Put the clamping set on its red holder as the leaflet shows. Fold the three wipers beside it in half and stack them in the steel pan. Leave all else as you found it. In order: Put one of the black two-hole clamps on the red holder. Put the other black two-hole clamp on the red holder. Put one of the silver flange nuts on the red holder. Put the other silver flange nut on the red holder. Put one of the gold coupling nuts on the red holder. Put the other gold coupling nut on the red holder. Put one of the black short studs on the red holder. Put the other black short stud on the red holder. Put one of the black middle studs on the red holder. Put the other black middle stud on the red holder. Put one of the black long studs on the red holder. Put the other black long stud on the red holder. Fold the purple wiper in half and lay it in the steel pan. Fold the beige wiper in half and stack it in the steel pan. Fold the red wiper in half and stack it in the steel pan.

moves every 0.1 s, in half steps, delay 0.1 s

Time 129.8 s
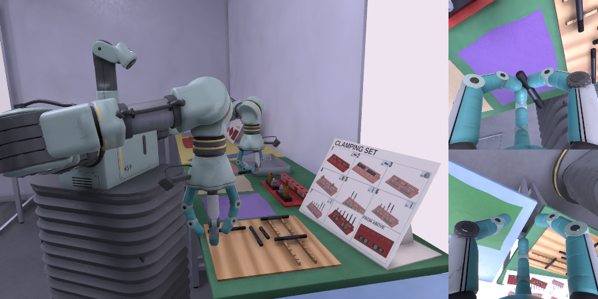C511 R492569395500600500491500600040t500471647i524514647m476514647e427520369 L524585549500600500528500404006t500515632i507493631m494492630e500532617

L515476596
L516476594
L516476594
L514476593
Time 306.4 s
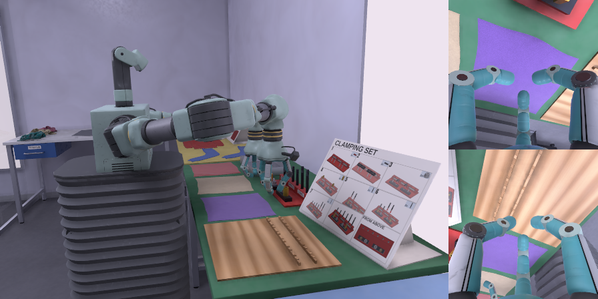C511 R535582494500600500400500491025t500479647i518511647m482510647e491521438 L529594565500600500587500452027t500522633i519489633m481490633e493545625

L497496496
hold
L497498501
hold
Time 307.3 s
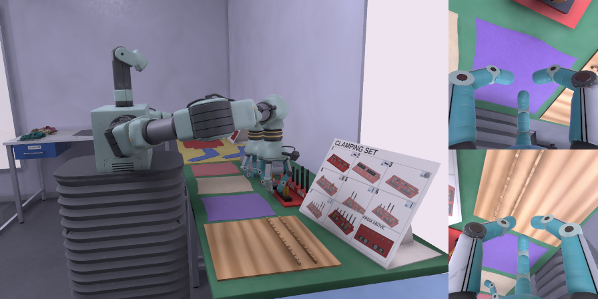C511 R535582494500600500400500490025t500479647i518511647m482510647e491521438 L529593564500600500587500451032t500525635i521488635m479488636e493545624

Lt500542505i539478505m461478505
Lt500529498i527484498m473485498
Lt500514497i513492497
hold
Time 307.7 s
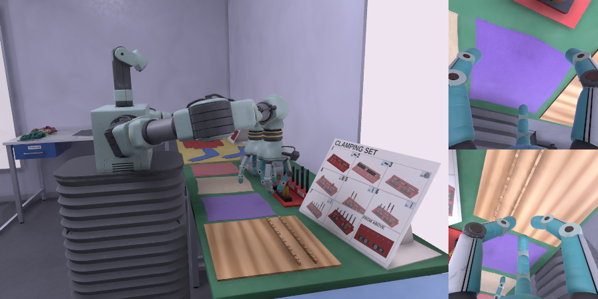C511 R535582494500600500400500490025t500479647i518511647m482510647e491521438 L529593564500600500587500451134t500575648i565463648m435462649e493545624

hold
R494500508t500493500i506503500m494504500 L494500503500498500500t500490500i494504499m506503499
R491504513t500487500i511506500m489506500 L490500506500494500500t500485501i490506500m510505500
R483508523t500489500m490506500 L484504510500490500500t500487500i490506500m510505500
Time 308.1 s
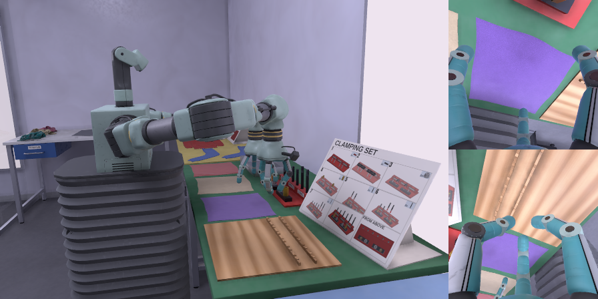C511 R534582495500600500400500490031t500476647i520512647m480512647e491521439 L529594564500600500588500452138t500576647i567461647m433462647e493545624

R481512528500498500500 L479504514500486500500t500492500i490505500m509505500
R477514535 L476506517500484500500t500496500i490505500m509505500
R476516537500498500500 L474506516500482500500t500496500i490505500m509505500
R475518539500498500500 L474508516500482500500t500496500i491506500m509505500
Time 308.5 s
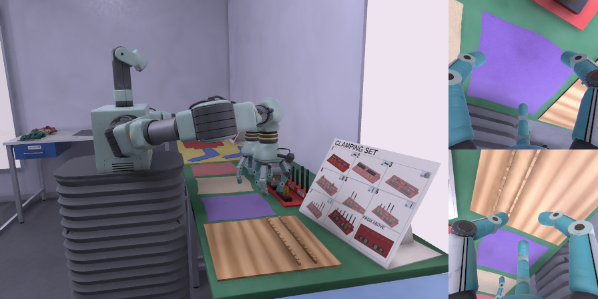C511 R532585499500600500401500490050t500467647i529516647m471517647e492522440 L525595566500600500591500459112t500565647i554468647m445468647e492545627

R475518539 L472508515500482500500t500494500i491506500m509505500
R475518539500498500500 L471508516500482500500t500493500i490506500m509506500
R474518541 L473506517500482500500t500492500i490506500m509506500
R474518541500498500500 L473508517500482500500t500492500i490506500m510506500
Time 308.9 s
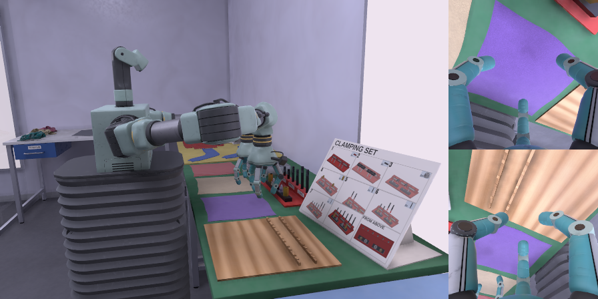C511 R528588506500600500401500489050t500467647i529517647m471517647e495524443 L521597569500600500595500469090t500558647i544475647m455474647e491544631

R475518539500498500500 L473508517500480500500t500492500i490506500m510506500
R475518539 L473508517500480500500t500492500i489506500m511506500
R475516539500498500500 L474506516500482500500t500491500i495503500m509505500
R475516539 L473508517499482502500t500488500i495503500m505503500
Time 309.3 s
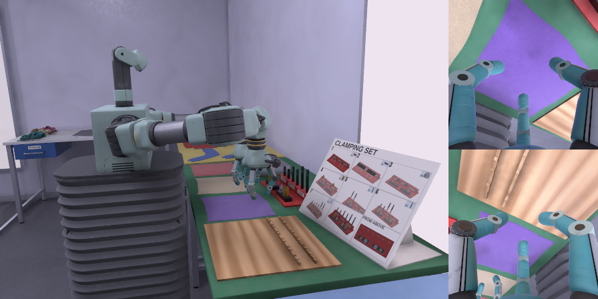C511 R524592512500600500401500487050t500467647i529517647m471517647e498526446 L517598572500600500598500480066t500548647i532482647m466481647e490544636

R475518539500498500500 L473508517499482502500t500488500m504502500
R475518539500498500500 L471508516500482500500t500498499i495503499m504502499
R475518539 L472508515500482500500t500495498i491505497m510505497
R475518539500498500500 L472506515500482500500t500497499i498501499m502501499
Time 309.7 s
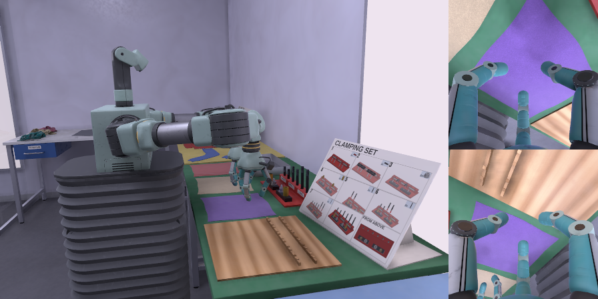C511 R520595519500600500401500486050t500467647i529517647m471517647e501528451 L512600574500600500600500491052t500538647i528484647m472484647e488544639

R475518539 L474508516500480500500t500491499i494503498m506503498
R474518541500498500500 L473506517500480500500t500499501i505497501m495497501
R475518539500498500500 L473508517500482500500t500499501
R475518539 L473508517500482500500
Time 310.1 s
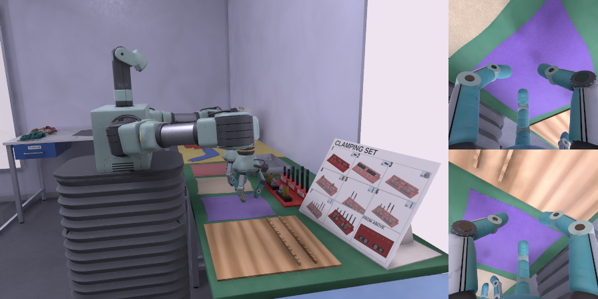C511 R516599525500600500401500486050t500467647i529517647m471517647e504531456 L508602577500600500600500502043t500532646i525486645m475485645e486544643

R475518539500498500500 L474510516500482500500
R476522537 L475516514500484500500
R478526534500498500500 L478522511500486500500
R483534523 L484530510500490500500
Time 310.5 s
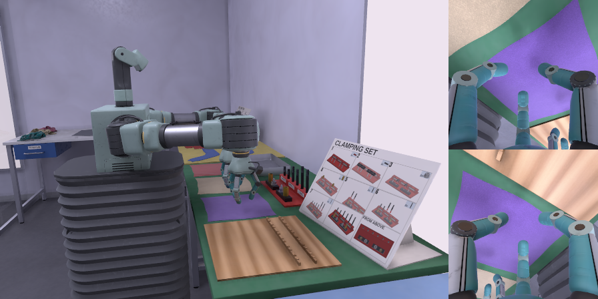C511 R512603532500600500401500484050t500467647i529517647m471517647e507533462 L504604579500600500599500513049t500533647i529483646m472483646e485544646

R487538516 L491534504
R494538508 L495534502
R496534503 L497528501
R497526501 L497522501
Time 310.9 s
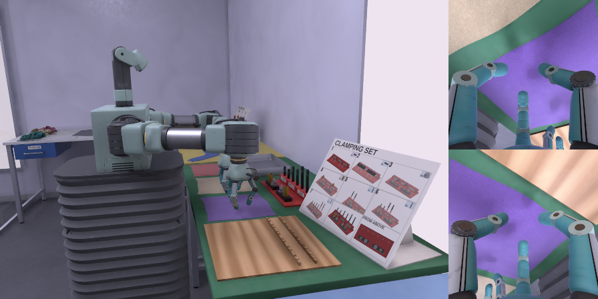C511 R510609534500600500401500484050t500467647i529517647m471517647e509538465 L503610580500600500599500516049t500533647i529483646m471483646e484548647

R498518499 L498514499
R497510501 Le498520499
hold
L497498501
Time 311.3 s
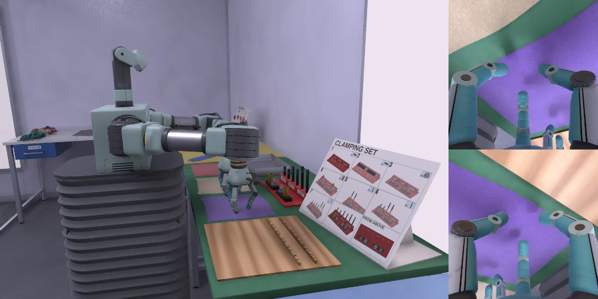C511 R510613534500600500401500484050t500467647i529517647m471517647e509541466 L503613580500600500599500516049t500533647i529483646m471483646e484551647

hold
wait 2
R498500499 L498502499
R498504499 L498506499
R496510498 L498510499
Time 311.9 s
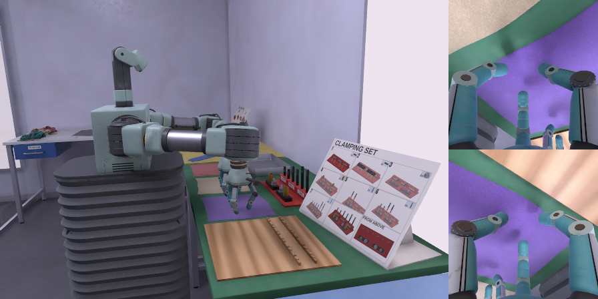C511 R510613534500600500401500484050t500467647i529517647m471517647e509541466 L503613580500600500599500516049t500533647i529483646m471483646e483552647

R496512500 L497512501
R496514500 L497512501
R496512500 L497512501
R498510499 L499510502
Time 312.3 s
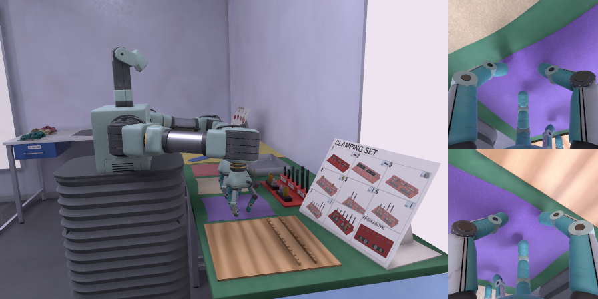C511 R510615534500600500401500484050t500467647i529517647m471517647e509542466 L503615580500600500599500516049t500533647i529483646m471483646e483554647

R498508499 L500508500
hold
hold
hold
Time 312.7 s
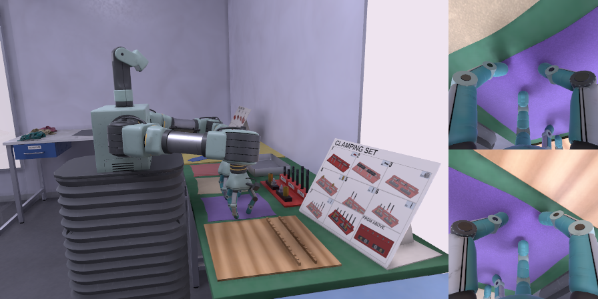C511 R510617534500600500401500484050t500467647i529517647m471517647e509544466 L503617580500600500599500516049t500533647i529483646m471483646e483556647

L496498500
hold
L497498501
R497500501 L497500501
R497502501 L499502502
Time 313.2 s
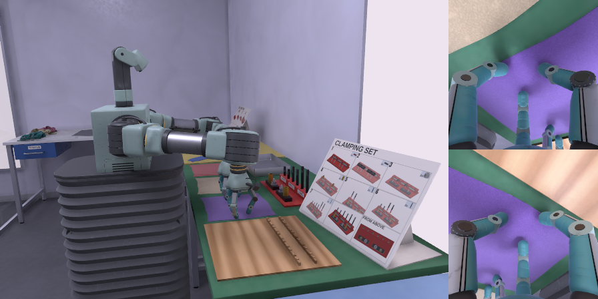C511 R510617534500600500401500484050t500467647i529517647m471517647e509544466 L503617580500600500599500516049t500533647i529483646m471483646e483556647

R497504501 L498504499
R497504501 L498506499
R497504501 L498506499
R498506499 L497506501i500500501
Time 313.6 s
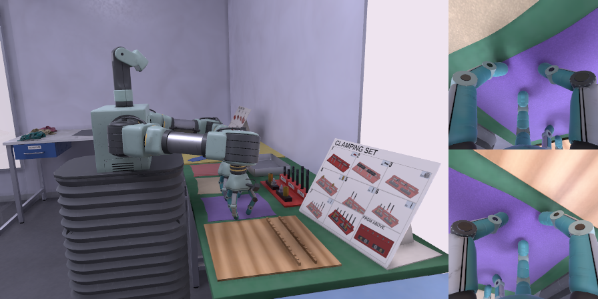C511 R510618534500600500401500484050t500467647i529516647m471517647e509544466 L503618580500600500599500516050t500532647i529483646m472483646e483556647

Ri499500500 Lt500501500
R498504499 Lm500501501
hold
Rt500499499 Li500500501
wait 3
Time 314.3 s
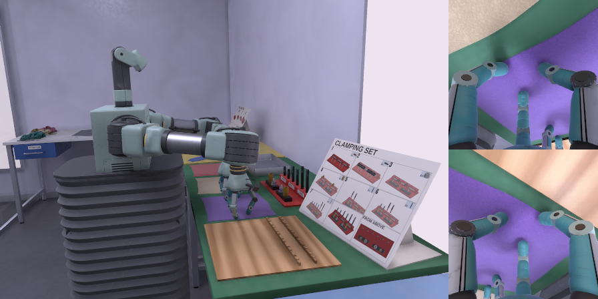C511 R510618534500600500401500484051t500467646i529516646m471516646e509544466 L503618580500600500599500516050t500533647i529484646m472484646e483556647

Rt500502501i497499501m502499501
Rt500504499i493497498m507496498 L498504499t500494498i492504498m507504498
Rt500502500i498499500m502499500 Lt500488496i485508495m515509495
Rt500505499i491496498m509496498 Lt500484495i480511492m520511492
Rt500512497i483491494m516491494 Lt500485495i480512491m519511491
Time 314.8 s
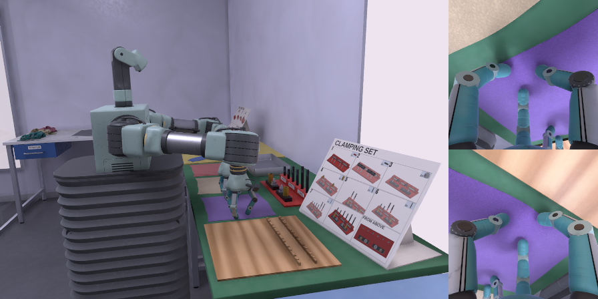C511 R510618534500600500401500484046t500469646i528515646m473515646e509544466 L503619580500600500599500516032t500525644i521488644m480489644e483556647

Rt500521492i472484487m527485487 Lt500490497i488507495m511506495
R497500501t500523489i471483483m528484483 L497498501t500509505i512493507m487493507
R497498501t500493503i510505505m490506505 L497500501m484491509
R497498501t500485508 L497502501
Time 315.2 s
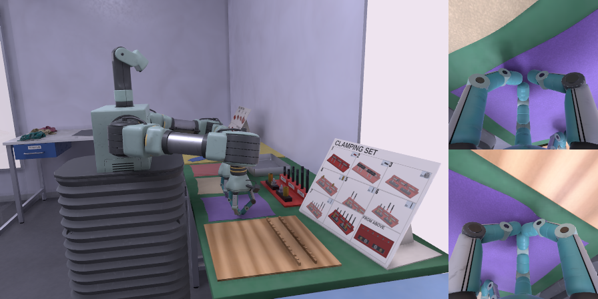C511 R510619534500600500401500484000t500490638i506501637m494502636e509545466 L503619580500600500599500516015t500517643i513493642m487493642e483557647

R497498501i517512509 L497498501t500510503i509495503m492495503
Rt500493503 Li508495503m492495503
Ri505504502m496503502 Lt500508502i508495503m492495503
Rt500494500i505504502m497502502 Lt500507502i507495503m493496502
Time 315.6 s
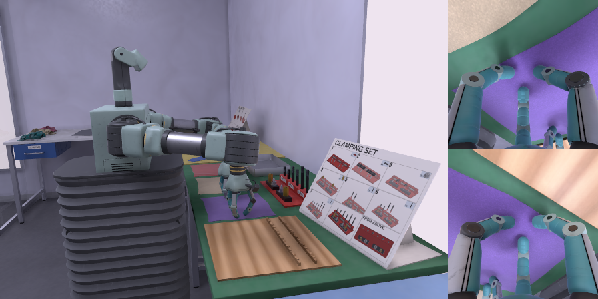C511 R510618534500600500401500484031t500478645i521512645m479512645e509544466 L503618580500600500599500516032t500525646i520488645m480488646e483557647

Rt500492501i505504502m496502502 Lt500506502i508496503m493496502
R498502499t500492501i506504502 L497504501i509496503m493496502
Ri506504503m495502502 Li509496502m493497502
Lt500499501i503499502m499500501
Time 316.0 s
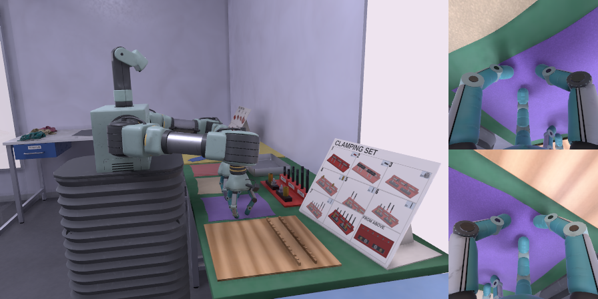C511 R510618534500600500401500484036t500471646i522513646m479513646e509544466 L503618580500600500599499516037t500528647i521488646m477486646e483556647

Ri506503503m494502502 L497504501t500493498i492505497m508505497
R498504499t500500501 Lt500485494i482511491m518511491
Rt500503500i507503502m494502502 Lt500479490i475515486m524515486
Lt500486494i483510491m516509492
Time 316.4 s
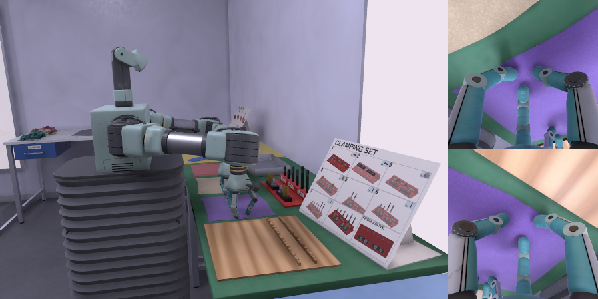C511 R510618534500600500401500484038t500470647i522513646m478513646e509544466 L503619580500600500599500516015t500519644i512493642m487492642e483556647

Rt500503500i508503502 Lt500510505i514492507m488493507
R498498499t500503500m493501502 Lt500514507
Rt500503500
Rm493501502 Lt500509503m492495503
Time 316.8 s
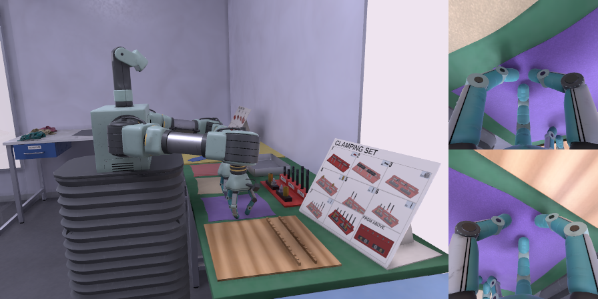C511 R510618534500600500401500484038t500472647i523514646m478514646e509544466 L502619580500600500599500516016t500517644i514493644m486492644e483557647

Rt500499500 Li506496502
Rt500499500 Lt500505501i505496502m494497502
Ri504501501 Lt500506501i505496502m494497502
Ri503500501m497500500 Lt500506502i505496503
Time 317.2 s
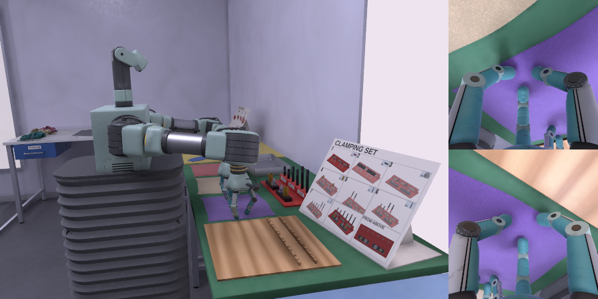C511 R510618534500600500401500484041t500473647i526515647m475514647e509544466 L503618580500600500599500516028t500523645i519489645m481489645e483556647

Ri502500501 L497504501i506496503m494497503
R497502501i501499501m498500500
R497504501 Li507496503
Rm501500500 Lm494497502
Ri500499500 Lt500502501i507496503
Ri499499500m502500500 Lm493497502
Lt500501501i508495503
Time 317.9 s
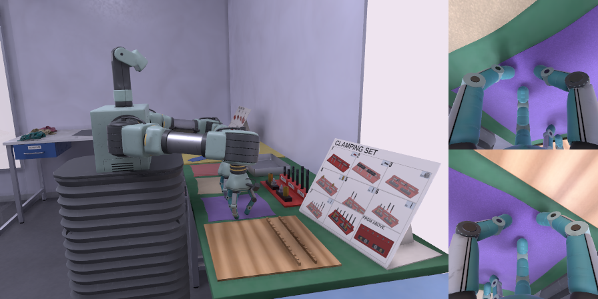C511 R510618534500600499401500484042t500473646i526515647m474514647e509544466 L503618580501600500599499516032t500526647i519489646m479488646e483556647

Ri498499500m503500500
Ri497498500 Li509495503
Rm504500499
Ri496498499
Rt500501500i497498499m505500499 Lt500499500i505497502m496499502
Rt500505500i498499499m505497500 Lt500495500i498502501m503502501
Ri499500500 L496504503i497502501
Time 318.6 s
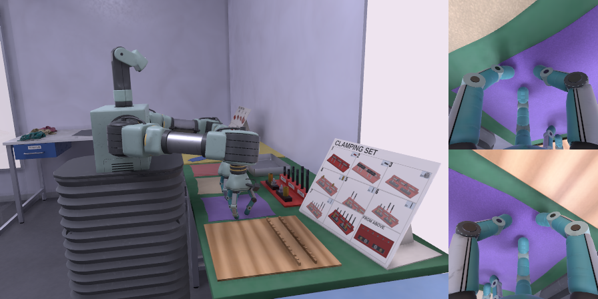C511 R510618534500600499401500484039t500473646i526514647m477514647e509544466 L503618580501600500599499516032t500525647i520488646m479487646e483556647

Rt500505500m504497500 Lt500494500i496503500m504503500
R500504500t500505500i499500500m504496500 Lt500494500i495503500m506503500
Rt500505500m505496500 L499504502t500494499i494503499m502501499
Rt500505500m501499500 Lt500494499i498500499
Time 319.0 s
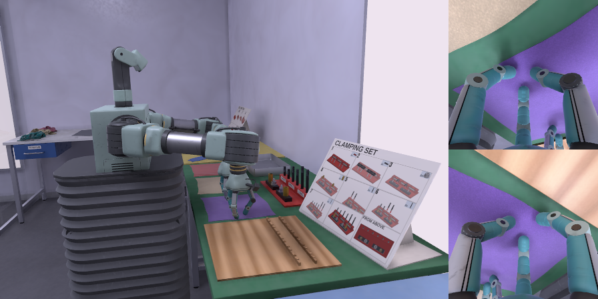C511 R510618534500600500401500484033t500479647i526514647m480512647e509544466 L502618580500600500599500516026t500519647i518490647m480489648e483556647

Rt500505500 Lt500495500
Rt500505500 L499504502t500496500
Rt500505500 Lt500496500m501500499
Rt500505500 Lt500495500m501500500
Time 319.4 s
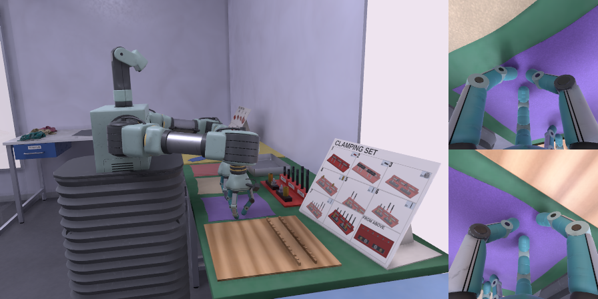C511 R510618534500600500401500484030t500485647i526514647m480513647e509544466 L503618580500600500599500516020t500513646i516491646m479489647e483556647

R498502499t500505500 Lt500495500
Rt500505500 Lt500498500i499501500m502501500
Rt500505500 L495506502t500487492i483510491m517510491
R498504499t500505500 Lt500476483i470518479m530518479
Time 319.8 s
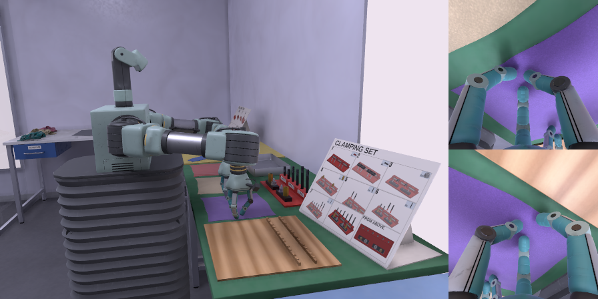C511 R510618534500600500401500484025t500492647i526515647m480513647e509544466 L503618580501600500599499516018t500509647i516490646m480488647e483556647

Rt500505500 Lt500472479i466520471m535520472
Rt500505500 Lt500478483i474517476m525515479
Rt500508496i488494496m511492495 Lt500507504i508498505m490495506
R498498499t500519487i473485486m526483484 Lt500503504i504500505m494498507
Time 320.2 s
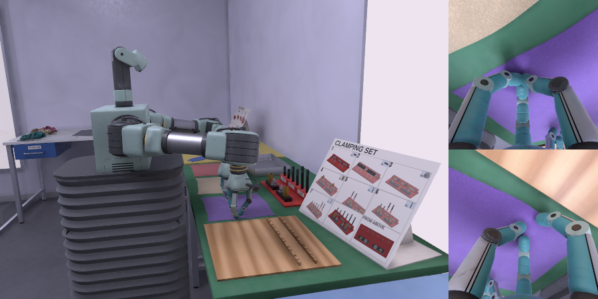C511 R510618534500600500401500484022t500497647i526515647m480513647e509544466 L502619580500600500599500516000t500502643i506494642m494495640e483557647

Rt500527478i463478475m536478472
Rt500523481i470482478m530482475 Lt500500503i501501503m499500503
Ri475484480 Lt500498501i499502501m502502501
Ri478487483m528484477 Lt500497501i498503501m503502501
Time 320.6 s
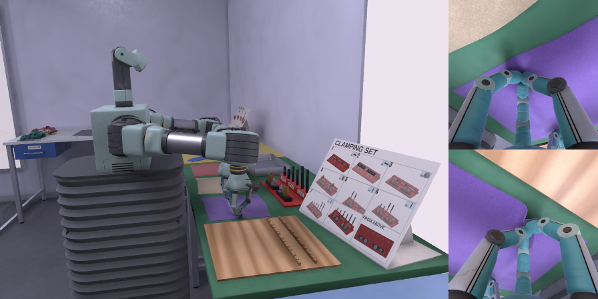C511 R510618534500600500401500484004t500506641i511507641m490506642e509544466 L502618580500600500599500516001t500504645i508494645m490493646e483556647

Rt500519484i477487482 Lt500497500i497503500m503503500
Li497504500m504503500
Rt500520484 Li496505499m505504499
Li495505499
Lm506504499
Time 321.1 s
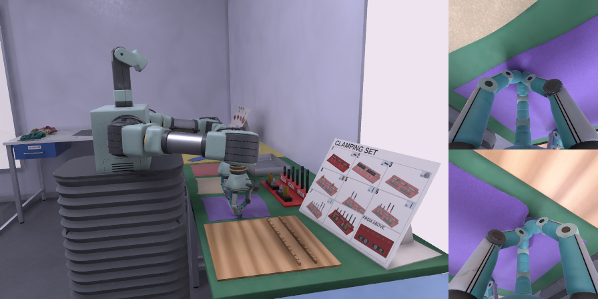C511 R510618534500600500401500484003t500507641i510505641m490505642e509544466 L502618580500600500599500516000t500503648i507494647m491494648e483556647

Rm529484476 Li494505499
Ri476487481 Lm507505499
Rt500520483m529483476 Li497503498m508505498
Lt500487493i486509490m515509490
Lt500476485i473517478m527516478
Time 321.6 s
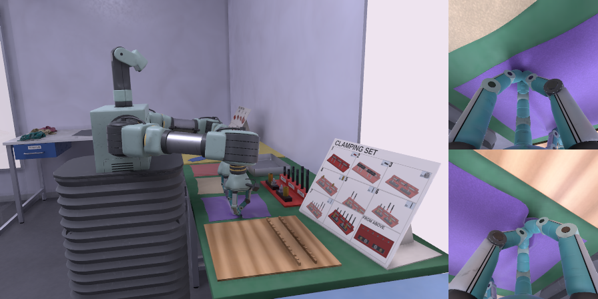C511 R510618534500600500401500484004t500507642i510505641m490505643e509544466 L502617580500600500599500516000t500505649i507495649m492495649e483556647

R499498502 Lt500470479i466521469m534520468
Lt500472480i468520471m532520471
Lt500473482i469520473m531519473
Lt500474482i471519474m530519474
R497494501 L497504505t500475483i471519475m529519475
R497490501 L497498505
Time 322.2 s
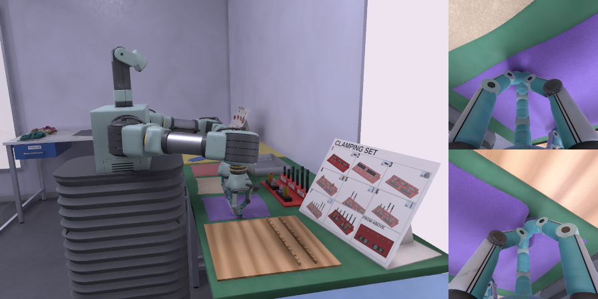C511 R510618534500600500401500484004t500507642i510505641m490505643e509544466 L503618579500600500599500516000t500503648i505495647m494495648e483556647

R497484501 L497492505
R499480502 L498484504m529518475
R497476501 L497478501i472519476
R498476499 L498474499m529518476
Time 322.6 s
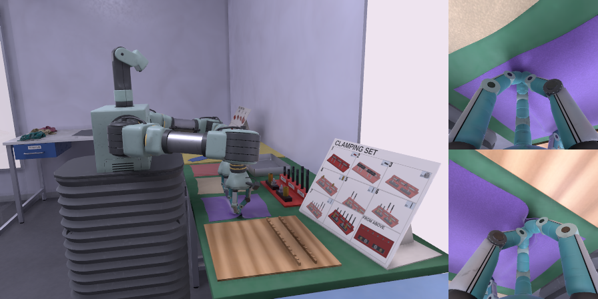C511 R510616534500600500401500484004t500507642i510505641m490505643e509543466 L503617580500600500599500516000t500503648i505495647m494495648e483555647

R498476499 L498474499
R498478499 L498476499
R497480501 L498480499t500501499i498503499m502503499
R497484501 L497484501
